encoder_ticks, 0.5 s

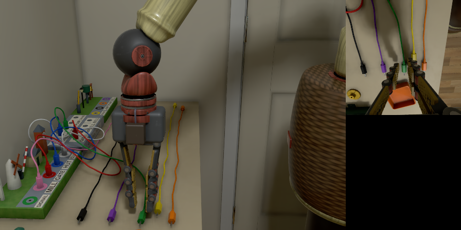R joints -35 18 60 63 7 36 -68, 517 361 42, -1 8 -100, -99 -12 0, 21. Torso joints 249. Base. Camera 342 902 433, 19 -91 -36, -98 -20 -1
1654,2256,2728,2768,2128,2460,1277,21,249,0,0,2048

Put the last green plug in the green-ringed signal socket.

1654,2271,2729,2761,2129,2450,1278,21,249,0,0,2048
